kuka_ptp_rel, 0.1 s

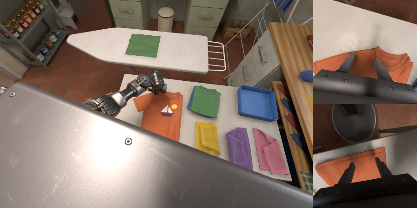R joints 4 -5 -75 85 -3 -90 66, 194 105 824, 5 2 -100, -22 98 0, 60. L joints 23 10 -29 68 -28 -70 67, 559 186 824, 25 6 -97, 22 -97 0, 59. Torso joints 945. Base. Camera 108 22 1619, 41 16 -90, 36 -93 0

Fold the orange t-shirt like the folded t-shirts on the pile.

R: PTP_REL {A1 0.06, A2 -0.10, A3 -0.23, A4 -1.12, A5 0.14, A6 1.02, A7 0.10}
L: PTP_REL {A1 0.08, A2 0.08, A3 -0.68, A4 -0.94, A5 0.75, A6 0.99, A7 -0.20}
